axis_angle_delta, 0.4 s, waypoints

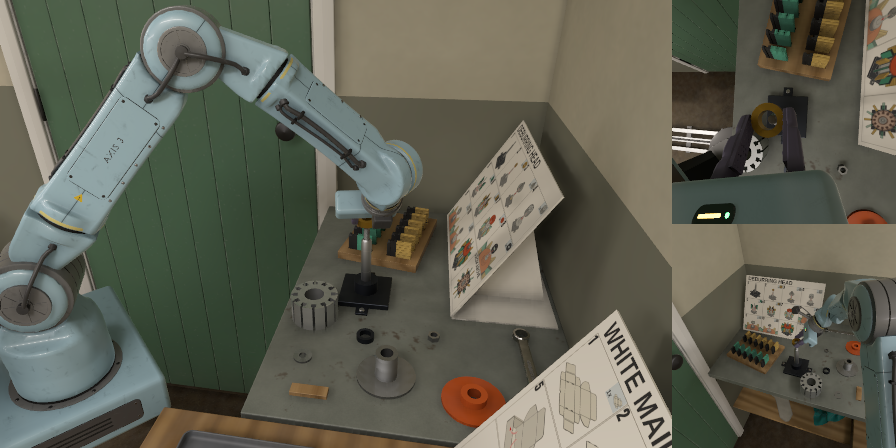R 606 -125 175, 37 55 -74, 83 -56 0, 34. Camera 63 -749 606, 52 71 -47, 81 -59 -1

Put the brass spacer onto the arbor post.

position: 0.0 0.0 -6.7; gripper: 0.0
